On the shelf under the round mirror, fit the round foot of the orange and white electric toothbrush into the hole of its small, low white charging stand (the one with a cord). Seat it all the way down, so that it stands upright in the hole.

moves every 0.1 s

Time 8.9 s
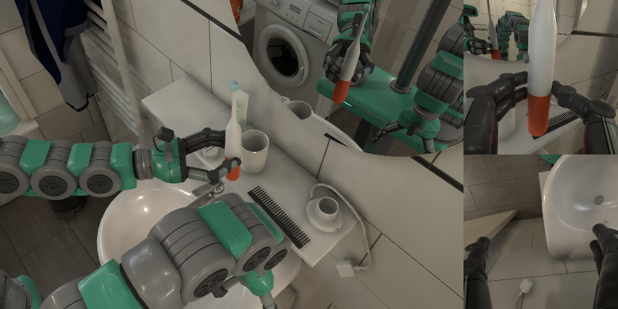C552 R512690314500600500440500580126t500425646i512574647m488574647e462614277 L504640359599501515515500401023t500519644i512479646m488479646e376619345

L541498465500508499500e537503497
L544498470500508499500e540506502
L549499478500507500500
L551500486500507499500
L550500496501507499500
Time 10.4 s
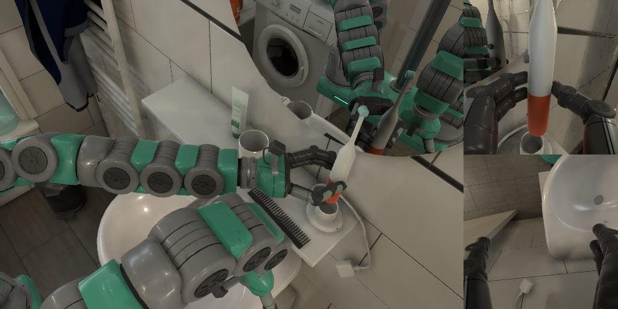C552 R512690314500600500440500580126t500425646i512574647m488574647e462614277 L550640349600500496496500400023t500519644i512479646m488479646e418636356

hold
L501501500
L503508503
L505517505
L505523505
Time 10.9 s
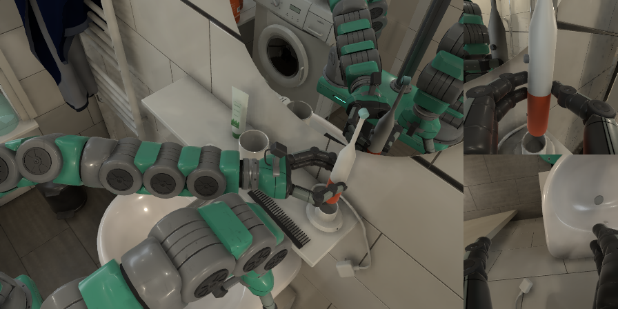C552 R512690314500600500440500580126t500425646i512574647m488574647e462614277 L552644350600500496496500400023t500519644i512479646m488479646e419638357

L503526504
L502525502
L501522501
L500517501
L500514501
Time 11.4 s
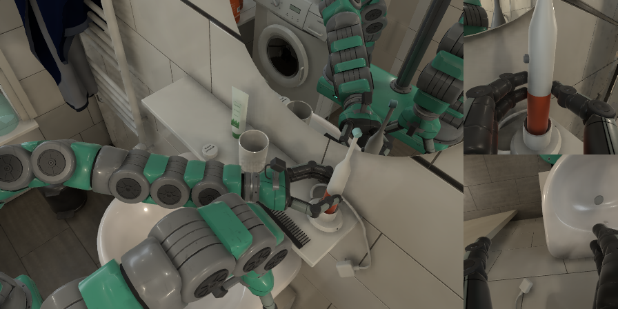C552 R512690314500600500440500580126t500425646i512574647m488574647e462614277 L553655351600500496496500400023t500519644i512479646m488479646e421645360

L500511500
L500509500
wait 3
Lt500470484i500527488m500527488
L500500499t500489496i500510497m500510497
Lt500501500i500499500m500499500
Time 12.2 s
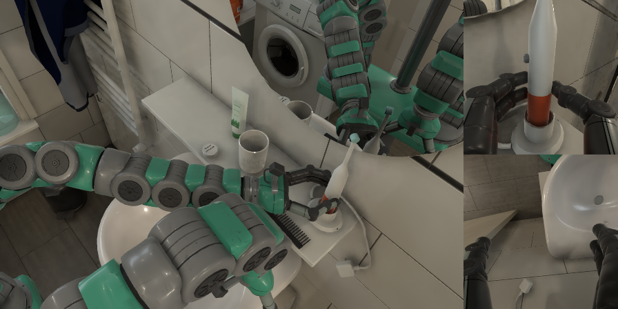C552 R512690314500600500440500580126t500425646i512574647m488574647e462614277 L552659351600500496496500400024t500520644i512479646m488478646e421647361

Lt500501500m500499500
Lt500501500i500498500m500498500
Lt500501500i500498500m500498500
Lt500506500i500495500m500495500
L499500500t500514500i500489500m500490500
L494500500t500517501i500485500m500485500
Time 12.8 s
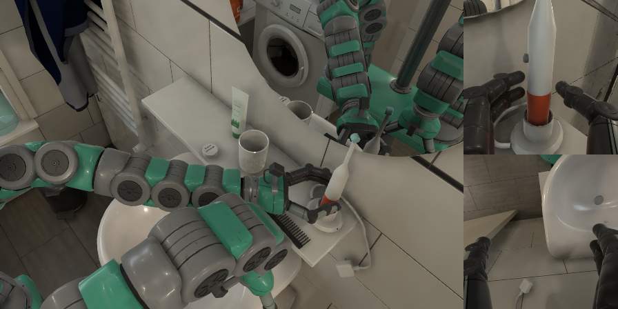C552 R512690314500600500440500580126t500425646i512574647m488574647e462614277 L552659351600500496496500400044t500531645i512470647m488470647e421647361

L487500501t500517501i500484500m500484500
L480500501m500489500
L475497501
L470494500
L467489502
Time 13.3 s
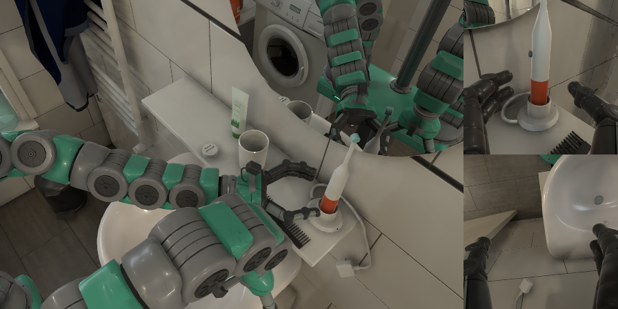C552 R512690314500600500440500580126t500425646i512574647m488574647e462614277 L540657352600500497497500400071t500544646i512456647m488457647e411642363

L469485501
L473480501
L478480501
L483484500
L490490500
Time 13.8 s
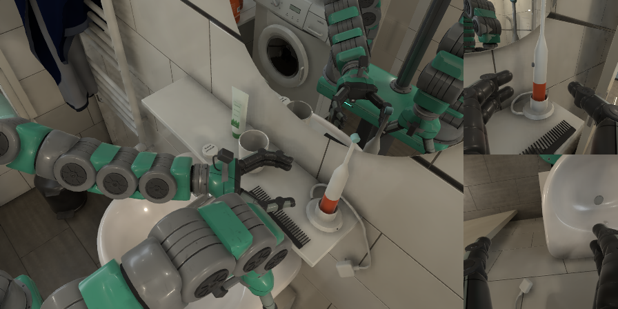C552 R512690314500600500440500580126t500425646i512574647m488574647e462614277 L528649352600500497497500400071t500544646i512456647m488456647e398634364

hold
hold
L500500500
hold
hold
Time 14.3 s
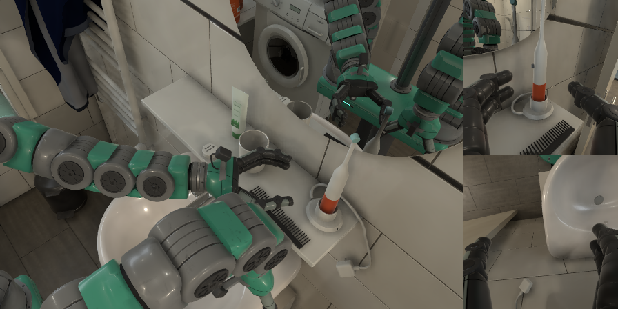C552 R512690314500600500440500580126t500425646i512574647m488574647e462614277 L528649352600500496496500400071t500544646i512456647m488456647e397634364

hold
hold
hold
hold
hold
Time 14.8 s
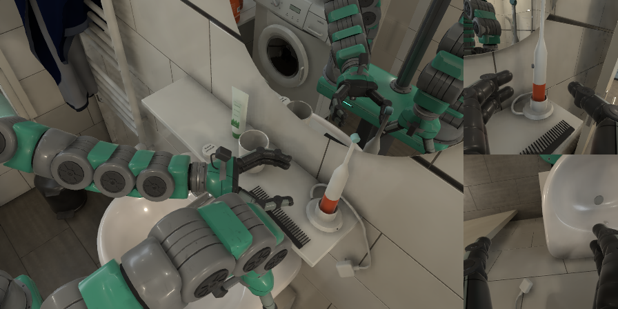C552 R512690314500600500440500580126t500425646i512574647m488574647e462614277 L528649352600500496496500400071t500544646i512456647m488456647e397634364

done
